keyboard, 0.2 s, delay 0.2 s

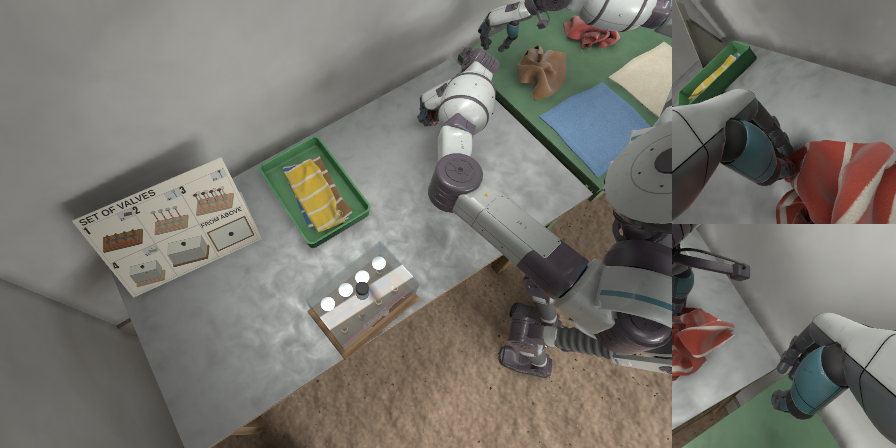R 461 1125 1164, 1 100 1, -90 0 43, 27, tips 21 35 153, 30 82 155, 6 82 155. L 254 1246 971, 3 100 1, 97 -4 23, 6, tips 21 -44 154, 30 -71 155, 6 -71 155. Base. Camera 1268, -6 91 42, 100 6 0

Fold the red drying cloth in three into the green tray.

L> x6 thumb 1 1 0 index 0 4 -1 middle 0 3 0
